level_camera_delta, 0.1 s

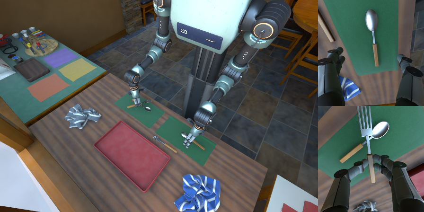R -159 878 718, 2 100 -6, 33 -7 -94, 10, tips 0 -15 146, 12 12 147, -12 13 146. L 216 873 438, 0 100 0, 81 0 59, 126, tips 0 72 145, 12 -72 146, -12 -71 147. Base. Camera 1724, 0 78 62, 100 0 0

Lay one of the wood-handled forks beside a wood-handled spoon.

R501502508500520500490t500506498i500496499m500494498 L500500500t500500500i500500500m500500500
